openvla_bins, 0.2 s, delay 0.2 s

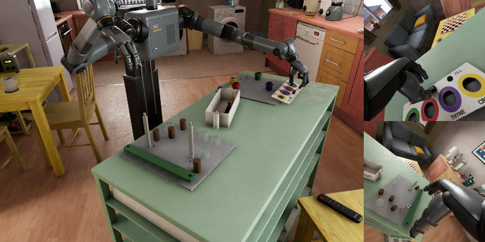R -207 -219 987, 5 87 49, 77 28 -57, 96, tips 17 -13 122, 29 106 123, 6 107 125, -18 107 121. L 640 -204 1467, -3 84 55, -80 -34 48, 29, tips 17 -24 123, 26 -70 125, 6 -69 124, -13 -40 67. Base. Camera 1512, -5 -87 -49

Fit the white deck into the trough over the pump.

128 128 128 128 128 128 255 128 128 128 128 128 128 128 128 128 128 128 128 128 128 128 128 128 128 78 128 128 128 128 128 128 128 128 128 128 128 128 128 128 128
